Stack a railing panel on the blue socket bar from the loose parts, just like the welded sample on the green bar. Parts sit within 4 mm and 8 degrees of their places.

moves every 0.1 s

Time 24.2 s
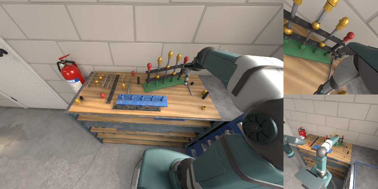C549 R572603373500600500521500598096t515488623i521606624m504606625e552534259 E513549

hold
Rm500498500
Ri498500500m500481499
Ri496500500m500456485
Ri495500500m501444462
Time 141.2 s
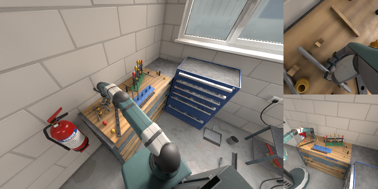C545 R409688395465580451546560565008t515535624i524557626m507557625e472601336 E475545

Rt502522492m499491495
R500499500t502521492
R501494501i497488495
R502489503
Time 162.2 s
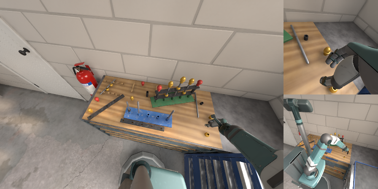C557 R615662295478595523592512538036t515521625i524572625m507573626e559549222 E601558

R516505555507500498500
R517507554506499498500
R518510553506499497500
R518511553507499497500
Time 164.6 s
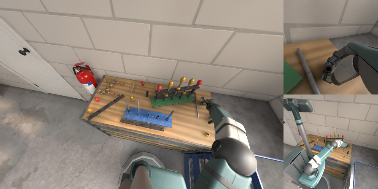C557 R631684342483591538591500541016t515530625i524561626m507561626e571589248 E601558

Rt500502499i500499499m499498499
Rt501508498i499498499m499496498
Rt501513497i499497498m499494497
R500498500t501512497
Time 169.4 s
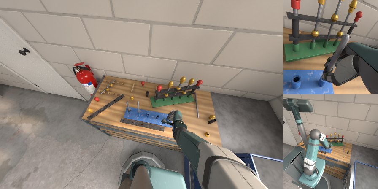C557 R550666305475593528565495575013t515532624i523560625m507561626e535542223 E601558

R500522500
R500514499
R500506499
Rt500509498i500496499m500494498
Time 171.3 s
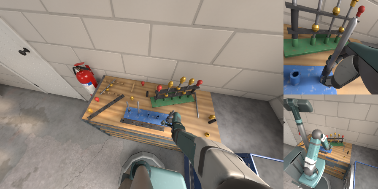C557 R551671305475593528566495575033t515523624i524571625m507571625e536545228 E601558

R520482482500505500500
R527476478500507499500
R532469481499507498500
R536464487497505497500
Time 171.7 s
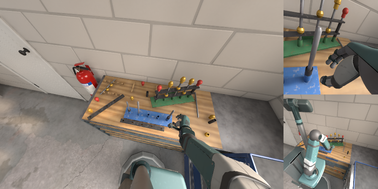C557 R561660297479593530572494569033t515523624i524571625m507571625e537539217 E601558

R538461494496503496500
R538460498496502495500
R538459499496501495500
R538458498496501496500
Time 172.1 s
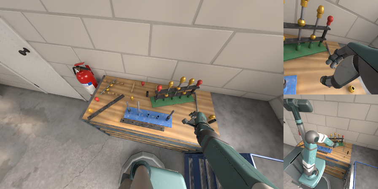C557 R577644295486596526574493567033t515523624i524571625m507571625e535534205 E601558

R538458498495501496500
R538460498495501496500
R536462498496501496500
R531466498497500496500
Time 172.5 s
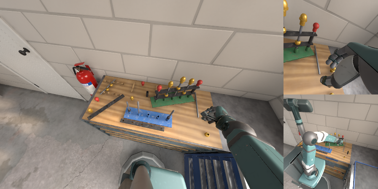C557 R592627295491598520575493566033t515523624i524571625m507571625e535533200 E601558

R524474499497500497500
R517483499
R509492499499500499500
hold
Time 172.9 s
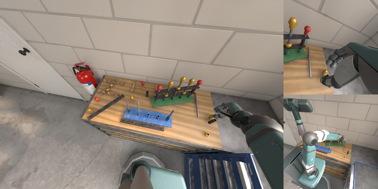C557 R599619294494598517575493566033t515523624i524571625m507571625e535533199 E601558

R501499499
hold
hold
B500500503
B500500510
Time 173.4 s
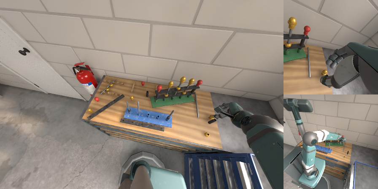C557 R600619294494598517574493567033t515523624i524571625m507571625e535533199 E601558

B500500518
B500500525
R499500501 B500500531
B500500538
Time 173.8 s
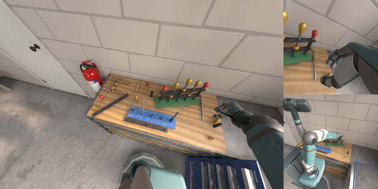C557 R600619294494598517574493567033t515523624i524571625m507571625e535533200 E601558

B500500545
B500500551
B500500556
B500500561
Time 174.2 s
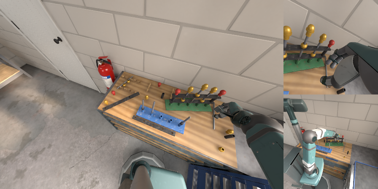C557 R599619295494598517574493567033t515523624i524571625m507571625e535533199 E601558

B500500566
R499500500 B500500572
B500500575
B500500578
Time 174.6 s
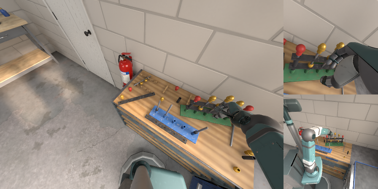C557 R599619295494598517574493567033t515523624i524571625m507571625e535533199 E601558

B500500581
B500500585
B500500586
B500500586
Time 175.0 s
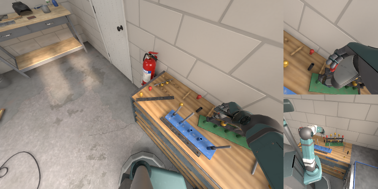C557 R599619295494598517574493567033t515523624i524571625m507571625e535533199 E601558

B500500587
B500500587
B500500587
B500500585
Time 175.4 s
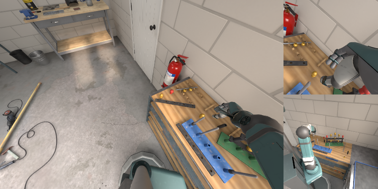C557 R599619295494598517574493567033t515523624i524571625m507571625e535533199 E601558

B500500584
B500500582
B500500578
B500500574
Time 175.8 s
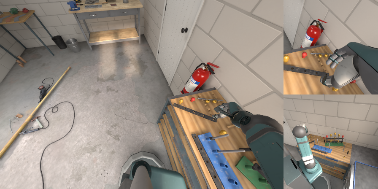C557 R599619295494598517574493567033t515523624i524571625m507571625e535533199 E601558

B500500570
B500500566
B500500560
B500500555
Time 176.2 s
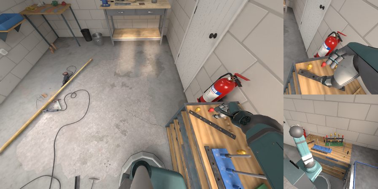C557 R599619295494598517574493567033t515523624i524571625m507571625e535533199 E601558

B500500549
B500500543
B500500537
R501500499 B500500530
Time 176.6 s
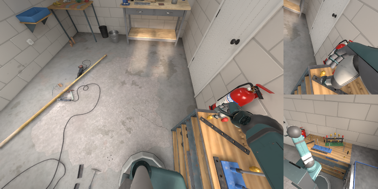C557 R599619295494598517574493567033t515523624i524571625m507571625e535533199 E601558

B500500523
B500500515
B500500508
B504500503
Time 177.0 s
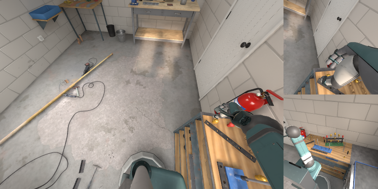C557 R600619294494598517574493567033t515523624i524571625m507571625e535533199 E601558

B516500500
B529500499
B532500499
B524500499
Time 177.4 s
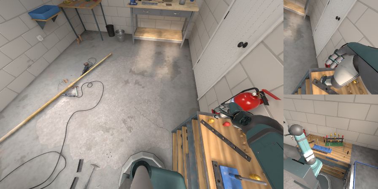C557 R599619294494598517574493566033t515523624i524571625m507571625e534533199 E601558

hold
hold
R499499500
hold
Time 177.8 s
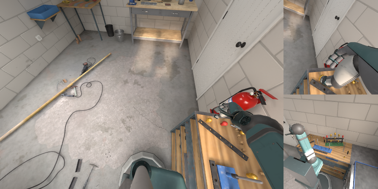C557 R600619294494598517574493567033t515523624i524571625m507571625e536533199 E601558

hold
hold
hold
hold
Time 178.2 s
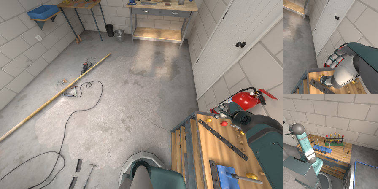C557 R600619294494598517574493567033t515523624i524571625m507571625e536533199 E601558

E499500
E490499
E470498
E444496
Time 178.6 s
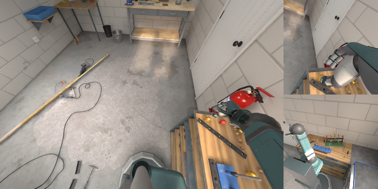C557 R598619296494598517573493568033t515523624i524571625m507571625e536533200 E600558

E415494
E388491
E365489
E346488
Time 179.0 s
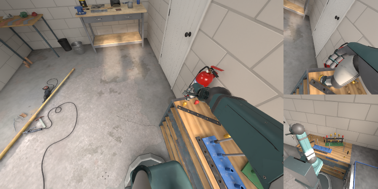C555 R562620331487598513538493592033t515523624i524571625m507571625e546534217 E575556

E333487
E326487
E325486
E330487
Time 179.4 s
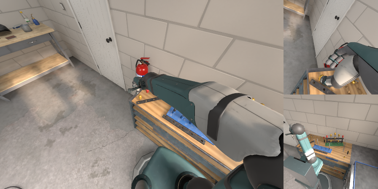C552 R480621345482598501467493594033t515523624i524571625m507571625e544535249 E534552

E341488
E358489
E380490
E407492
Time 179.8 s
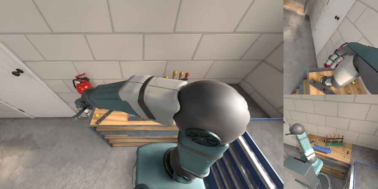C549 R416622309485598490418493556033t515523624i524571625m507571625e524536270 E497550

E436495
hold
hold
hold
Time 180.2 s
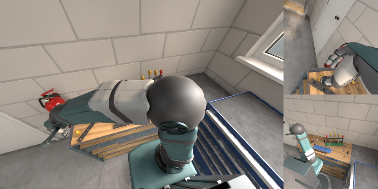C548 R401622289487598487407493537033t515523624i524571625m507571625e515536273 E485549

hold
hold
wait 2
B502500500
B507500500
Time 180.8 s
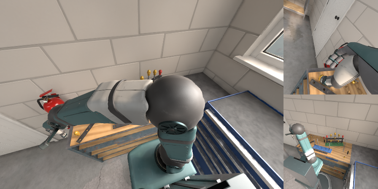C548 R400622288488598487407493537033t515523624i524571625m507571625e514536274 E484549

B512500500
B510500500
hold
hold
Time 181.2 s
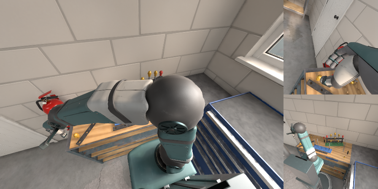C548 R401622288488598487407493537033t515523624i524571625m507571625e514536273 E484549

hold
hold
hold
hold
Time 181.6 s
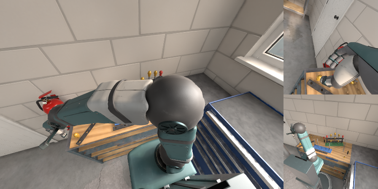C548 R400622288488598487407493537033t515523624i524571625m507571625e514536273 E484549

hold
hold
Rt500499500i500501500
Rt500494501i499507502m499494497
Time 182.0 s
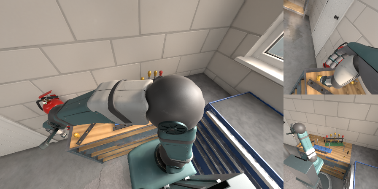C548 R400622288488598487407493537033t515523624i524571625m507571625e514536273 E484549

Rt500483502i496519502m498480483
Rt500472500i494527500m499475466
Rt501471498i495527497m500480458
Rt500479497i494517496
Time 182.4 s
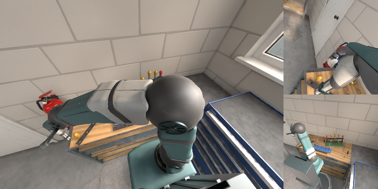C548 R400622288488598487407493537064t515494625i518601626m506544586e514536273 E484549

Rm501497484
Rm501499494
Rm500500495
Rm500501497
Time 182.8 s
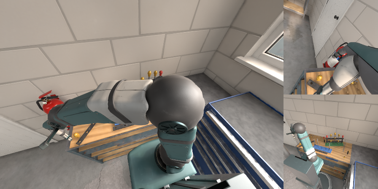C548 R400622288488598487407493537072t515488623i515605624m506543575e514536273 E484549

hold
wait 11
R497505508501500500500t500509502i500493502
R494511517503500499500t500516501i500484500
R489518528504500498500t500516499i500484499
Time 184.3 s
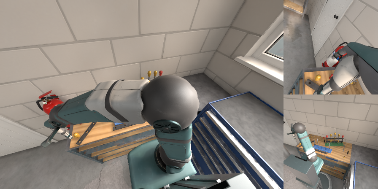C548 R399624292488599489407493537061t515495624i515598626m506544574e512537274 E484549

R486522536506499498500t500512495i500489494
R484526542507499498500t500510489i501488483
R484527544507499498500t501511484i501489484
R484528544506499497500t501510487i501490489
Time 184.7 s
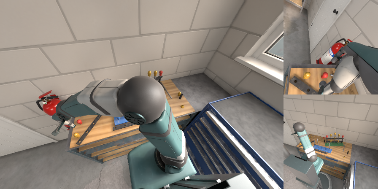C548 R393635308492600498406493535035t516512615i516578611m506544574e500542280 E484549

R484528544506499497500t501512492i501490497
R484528545507498498500t501510497i501490500
R485527545507498498500t501505499i501495500
R485527544506498497500t500503500
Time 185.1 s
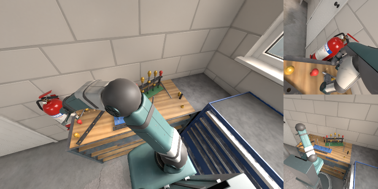C548 R386645324496600505405494532019t517523607i517569608m506544574e487551289 E484549

R484528544506498497500t500499499i501498499m500500499
R484528545506497498500t500499500i500498500m500500499
R485528544506497498500t501503500m500499500
R485528544506497498500m500500501
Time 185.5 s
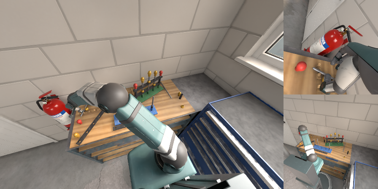C548 R379658345501599514404497528017t517523606i517567608m506544574e477564298 E484549

R484528544506497498500t500504500i500499500
R484528544506497498500t500501499i501497499m500500499
R485528544505497498500t500501500i500499500m500501500
R485528542505498498500t500501499i500497499m500500499
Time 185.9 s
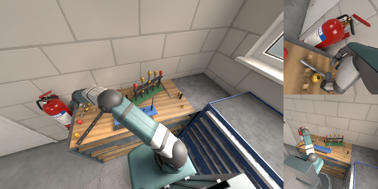C548 R373669361504598521403498524013t517527606i518565607m506543574e468581308 E484549

R486528540505498498500t500501500i499501500m500500501
R489525532504498499500i500501500
R492520523503499500500
R496517513
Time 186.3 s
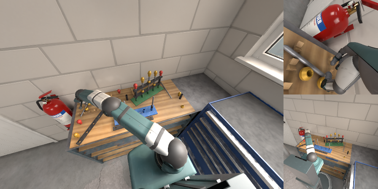C548 R367681376506596527402500522012t517528606i518566607m506543575e464602314 E484549

R498516505
R499510501
hold
hold
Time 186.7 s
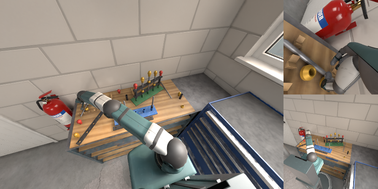C548 R367685378506596527402500522012t517528606i518566607m506543575e464607315 E484549

hold
hold
R501508499500499499500
R502517498
R501520498
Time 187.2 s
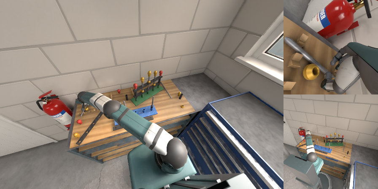C548 R367687378506596528402500521012t517528606i518566607m506543575e463609315 E484549

R500517499
R500509500
hold
hold
Rt500505500i500496500
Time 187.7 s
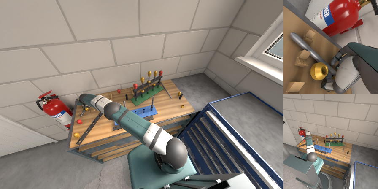C548 R367693377506596528402500521012t517528606i518566607m506543575e463612315 E484549

hold
R501501500
Ri500496500
Ri500496500
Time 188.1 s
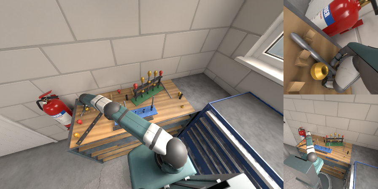C548 R367693377506596528402500521006t517532606i518563607m506543575e463612315 E484549

Rt500498500i500496500
Rt500496500i500496500
Ri500496500
Ri500496500
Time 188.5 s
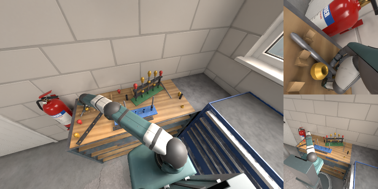C548 R367693377506596528402500521006t517530606i518559607m506543575e463612315 E484549

Ri500496500
Ri500496500
Ri500495500
Rt500501500i500499500
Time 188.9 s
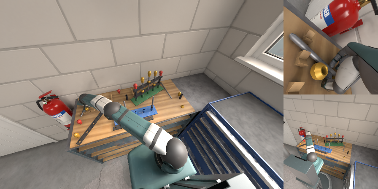C548 R367693377506596528402500521006t517529606i519556608m506543575e463612315 E484549

Rt501505498i501497498m500500498
Rt501510497i501493496m500500497
Rt501511496i502491495
Rm500500497
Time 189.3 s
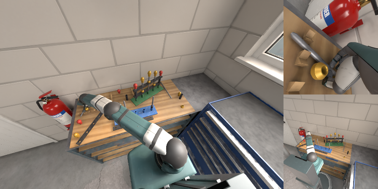C548 R367693377506596528402500521002t517533606i519555608m506543572e463612316 E484549

Rt501509496i502489494m500500497
R500502500m500500497
Rm500500497
hold
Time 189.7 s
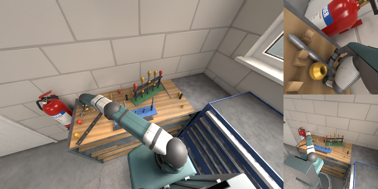C548 R367692378506596528402500521000t518534606i522555608m506544569e463612315 E484549

Rm500500497
hold
Rm500500497
hold
R500501499
R500498499t501507496m500501498
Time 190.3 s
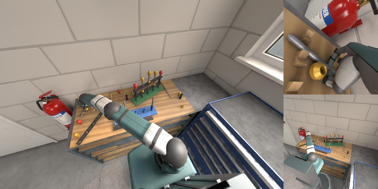C548 R367692377506596527402500521000t518534606i523555608m506544565e463612315 E484549

R500494500
R500489501t501506497
R500486501t501505497i498491494m500501499
R500485500t501506497i498490493
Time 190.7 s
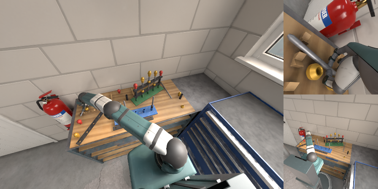C548 R367689378506596527402501521000t518534606i522555608m506545563e463609315 E484549

R500485500t501507496
R500486500i500488492
R500485501
R500485500
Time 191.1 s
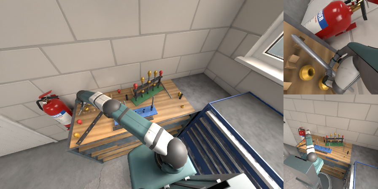C548 R367683378506596528402500521001t519534606i519555608m506545562e464606315 E484549

R501487500
R501489500
R500493500
R500497500
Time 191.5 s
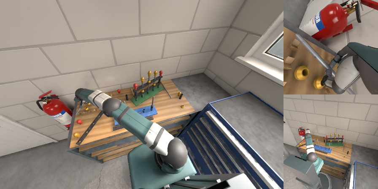C548 R367679378506596528402500521001t519534606i519555608m506545562e464603315 E484549

hold
hold
R503491495499502503500i502490493
R506482490498505505500t499506496i502491494
